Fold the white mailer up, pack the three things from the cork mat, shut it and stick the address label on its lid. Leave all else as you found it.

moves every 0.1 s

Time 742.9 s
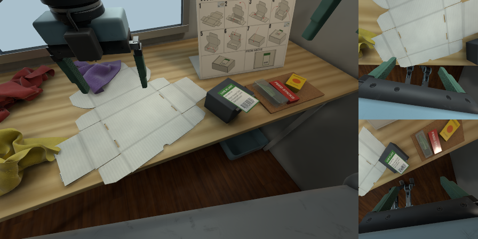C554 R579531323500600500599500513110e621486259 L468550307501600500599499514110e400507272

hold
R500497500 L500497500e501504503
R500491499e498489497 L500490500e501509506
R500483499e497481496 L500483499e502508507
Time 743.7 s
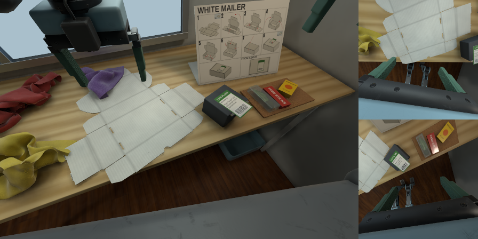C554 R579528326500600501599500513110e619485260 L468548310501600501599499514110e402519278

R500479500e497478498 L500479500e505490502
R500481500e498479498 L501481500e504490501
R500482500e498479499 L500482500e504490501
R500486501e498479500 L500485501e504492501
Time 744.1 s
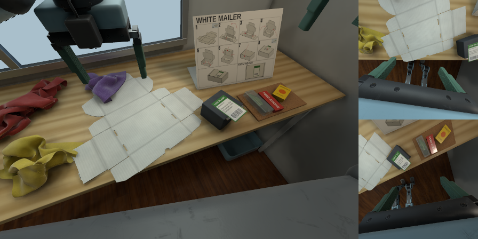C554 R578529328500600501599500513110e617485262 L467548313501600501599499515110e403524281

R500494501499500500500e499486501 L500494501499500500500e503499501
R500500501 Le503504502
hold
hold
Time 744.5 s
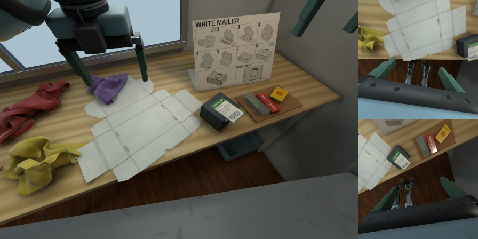C554 R578532330500600500599500513110e617484264 L467551314501600500599499515110e404528283

hold
hold
B501498503
B504494511
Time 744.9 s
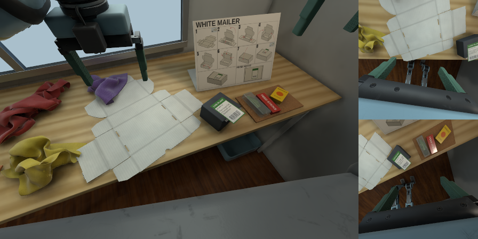C554 R578532330500600500599500513110e617484263 L467551314501600500599499515110e405528283

B508488522
B511482533
B515477543
B518473550
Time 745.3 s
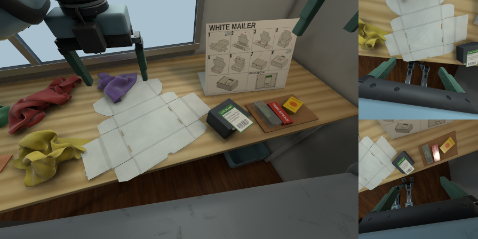C554 R578532330500600500599500513110e617484261 L467551314501600500599499515110e404528284

B520469556
B522467561
B523466564
B523466564
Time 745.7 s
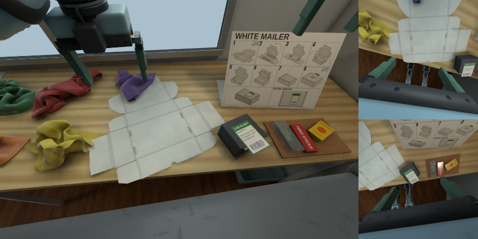C554 R578532330500600500599500513110e617484259 L467551314501600500599499515110e404528284

B522467561
B521469557
B519473552
B516476545
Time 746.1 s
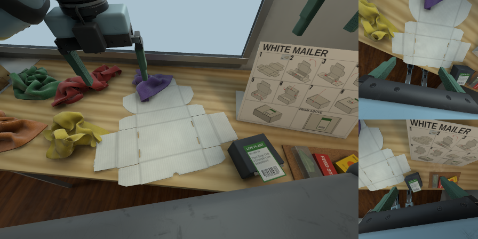C554 R578532330500600500599500513110e617484263 L467551314501600500599499515110e404528283

B512481536
B508486526
B505492515
hold
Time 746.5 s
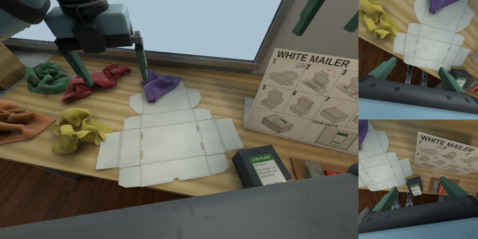C554 R578532330500600500599500513110e617484263 L467551314501600500599499515110e404528283

hold
hold
hold
hold
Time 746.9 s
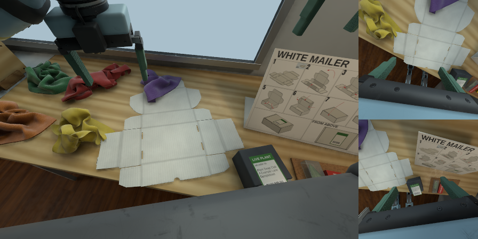C554 R578532330500600500599500513110e617484264 L467551314501600500599499515110e404528283

hold
hold
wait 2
L501501500
L503501499499499498500
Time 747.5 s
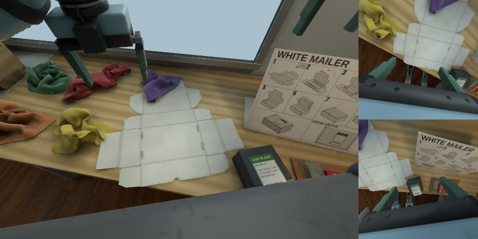C554 R578532330500600500599500513110e617484264 L467551314501600500599499515110e404528283

L506502497498498496500
L509503496498497495500e498501499
L512504495497496493500e498501499
L515505494496495491500e498506500
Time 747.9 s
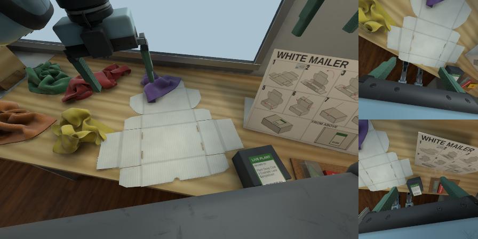C554 R578532330500600500599500513110e617484264 L471553312509600497598492519110e404529283

L518505492495494490500e498507500
L520504490493492489500e497505499
L523502489492491487500e497506499
L524503487490490486500e496511499
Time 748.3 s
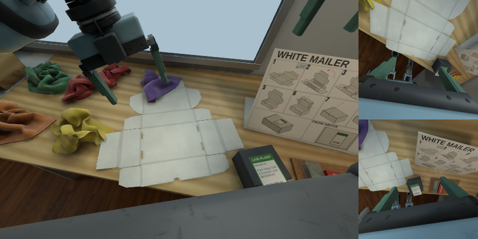C554 R578532330500600500599500513110e617484264 L481554308528595488591477533110e403531283

L526499486488489485500e497508499
L528497485486488485500e497509499
L529494484483486484500e497511499
L529490483481485483500e495512498
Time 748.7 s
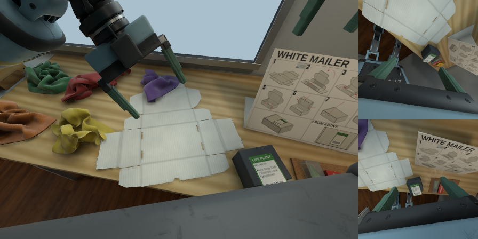C554 R578532330500600500599500513110e617484264 L494552301553581476576468557110e401536282

L529485484478484483500e494512497
L528482485475483483500e495513497
L527478487472483484500e495513497
L525474490469483484500e495513497
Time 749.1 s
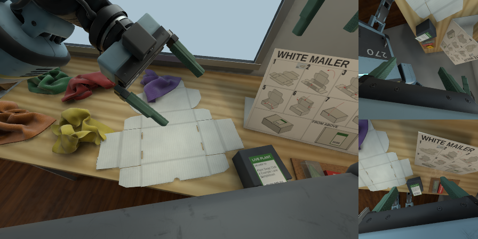C554 R578532330500600500599500513110e617484264 L504545295574558467554477581110e399541281

L522470493466483484500e494513496
L519466497463483485500e495513496
L516465502461483485500e496514496
L512464508459484485500e496513496
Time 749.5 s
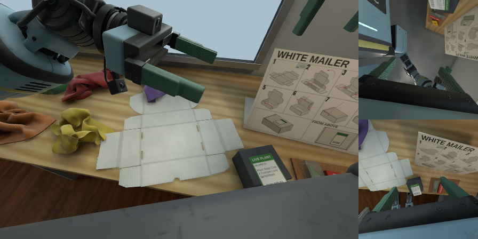C554 R578532330500600500599500513110e617484264 L514529294594515469527523593110e397546280

L508464514456486486500e496512496
L505466518454487487500e496511496
L502470523453488487500e496510496
L498475528452489487500
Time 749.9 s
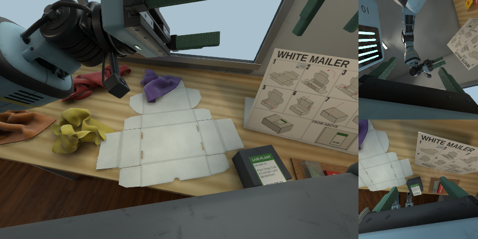C554 R578532330500600500599500513110e617484264 L515515303597480490522575562110e396550278

L495481532451490487500
L493488535450490487500
L491497536449491488500
L490506535449492488500
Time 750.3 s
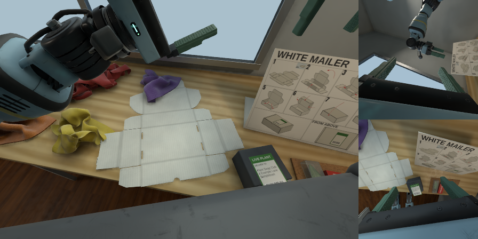C554 R578532330500600500599500513110e617484264 L512511318591467525534594497110e394553277

L490515534450492489500
L489524532451491489500
L488533528451491490500
L488540521451491491500
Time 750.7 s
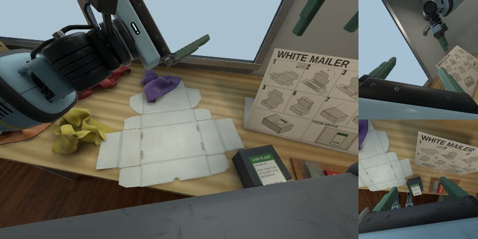C554 R578532330500600500599500513110e617484264 L507521330583480552550568446110e394556275

L487545515453490492500e497503497
L487549508454489494500e498501498
L487553502455488495500e498503498
L487554494457487497500e500503499
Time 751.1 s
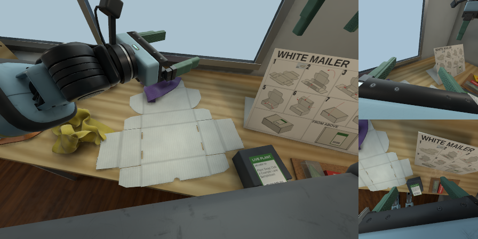C554 R578532330500600500599500513110e617484263 L502542334572515567566514426110e392558274

L485554488460487499500e498503498
L484551481462487500500
L483549476464487501500
L482545472466487503500
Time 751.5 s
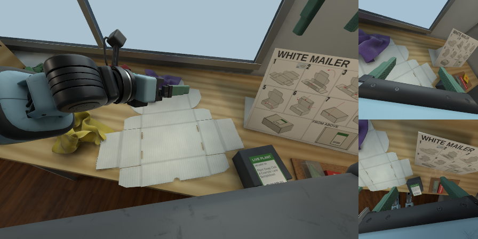C554 R578532330500600500599500513110e617484263 L494567324558556559581471448110e392560273

L480541470468487505500
L480536468471488507500
L480532467474488508500
L480528467476489508500
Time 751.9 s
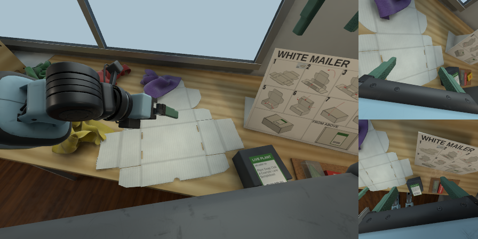C554 R578532330500600500599500513110e617484263 L485582310542582539591463479110e391561272

L479523468478490509500e500502499
L479518469481491509500e500505498
L481515471484492509500
L482512474486493509500
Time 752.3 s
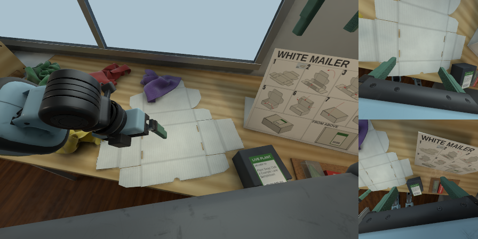C554 R578532330500600500599500513110e617484264 L477590298528593521596471499110e390562271

L483509477487494509500
L485507480489495508500e501502500
L487505483491496507500e502504500
L489503486493497506500
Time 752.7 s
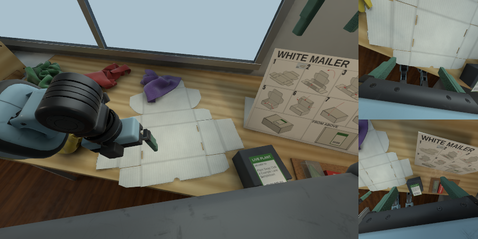C554 R578532330500600500599500513110e617484264 L470593289516598507598483511110e390563271

L491502489495497504500
L494502492497498503500
L496502495498499502500
hold
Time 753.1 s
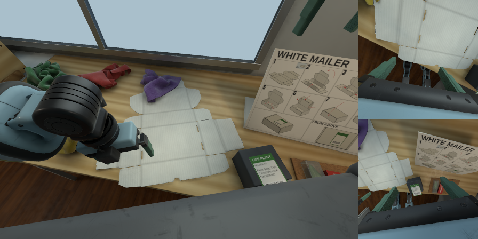C554 R578532330500600500599500513110e617484264 L467594285511599502598489515110e390563270

L499500500499500501500
hold
L500500500500500500500
hold
R501500500
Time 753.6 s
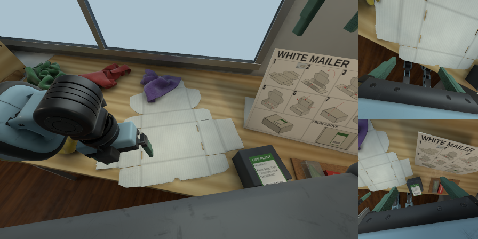C554 R578532330500600500599500513110e617484263 L467594285510599502598490515110e390563270

R504501499500501500500
R509502498500503500500
R514503496500505501500
R520504495500507501500
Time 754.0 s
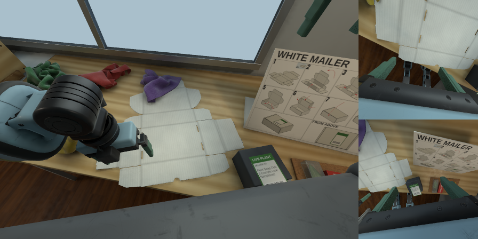C554 R582532329499600500600501509110e620486262 L467594285510599502598490515110e390563270

R525506493500508501500
R528509491500510502500e518510483
R530513488500511503500e520512481
R530516486499512503500e523517480
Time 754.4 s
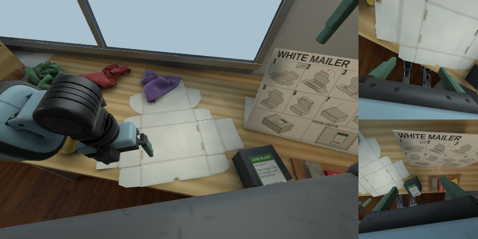C554 R593536325496600501600504494110e628490255 L467594285510599502598490515110e390563270

R530520485499512504500e524522481
R528526484498512505500e524527481
R523531483497512506500e523532483
R517535483496511506500e522537485
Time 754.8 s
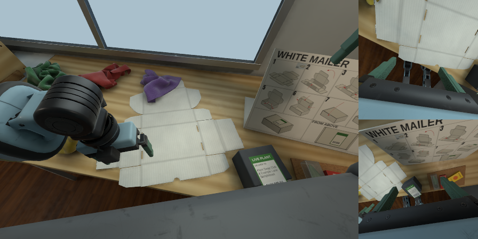C554 R605548318488599499596511476110e638502246 L467594285510599502598490515110e390563270

R511538483496510506500e520540488
R503541484495508507500
R493544485494506508500
R484545487494504507500e510550501 L500500500
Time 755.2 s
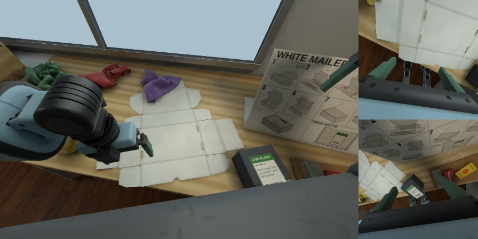C554 R606566311477597494591519463110e646522243 L467594285510599502598490515110e390563270

R476543489494502506500e505551508
R468540491495499505500e501551513
R460537492495497504500e496549518
R454533494496495503500e490546525
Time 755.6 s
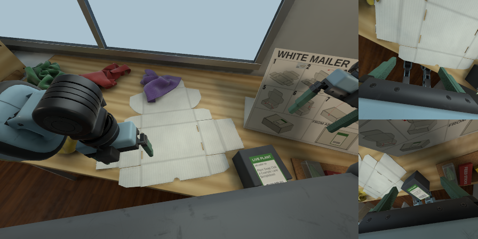C554 R593583307470594486589523462110e647543248 L467593285510599502598490515110e390563270

R449527495498493502500e486542528
R447522494499492501500e482536531
R447516494501490499500e478529535
R447511493502489498500e476524536
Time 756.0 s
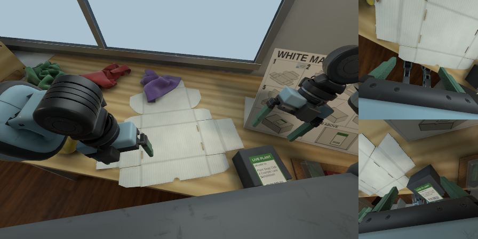C554 R570593304471594481593523473110e639560261 L467594285510599502598490515110e390563270

R449507492504489498500e473519536
R452504492505489497500e472514535
R455501491506490497500e471508534
R460499490506490497500e471504531
